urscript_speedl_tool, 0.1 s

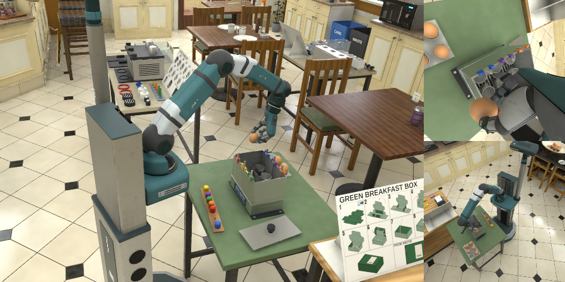R 232 790 1399, -62 72 31, 29 58 -77, 19, tips 15 23 125, 15 69 125, 6 45 63. Base. Camera 1033, 2 51 86, 100 -5 0

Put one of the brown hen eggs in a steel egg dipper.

speedl(in_tool([-0.103, 0.037, -0.031, -0.09, 0.27, 1.23]), a=5)
rq_move(244)
set_thumb([0.000, 0.000, 0.000])
set_index([0.000, 0.000, 0.000])
set_middle([0.000, 0.000, 0.000])
set_base([0.000, 0.000, 0.00])
